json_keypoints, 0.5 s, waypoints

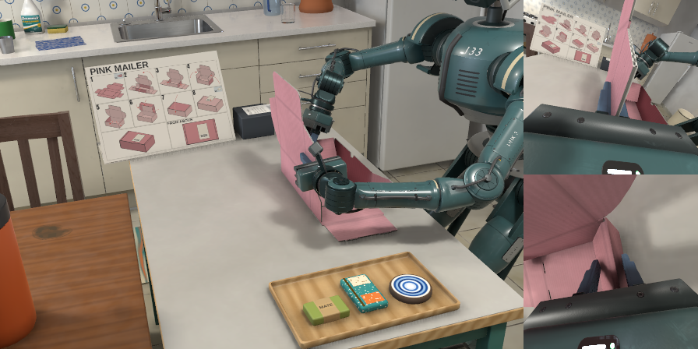R 511 -116 855, 46 19 -87, 1 -98 -20, 39. L 578 101 941, 1 -100 0, -100 -1 9, 3. Base. Camera 999 1310 1515, -22 -87 -43, -96 27 -4
{"right": {"points": [456.0, -138.6, 958.9, 510.8, -87.5, 860.7, 511.4, -145.1, 848.7]}, "left": {"points": [577.5, 220.9, 941.0, 567.2, 100.8, 942.0, 589.7, 101.0, 940.1]}, "base": [0.0, 0.0, 0.000]}

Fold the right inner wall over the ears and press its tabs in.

{"right": {"points": [468.9, -118.1, 939.4, 504.1, -97.4, 824.6, 504.4, -139.7, 824.8]}, "left": {"points": [577.9, 220.2, 937.0, 568.7, 100.2, 938.0, 588.6, 100.3, 936.2]}, "base": [0.1, 0.4, 0.000]}
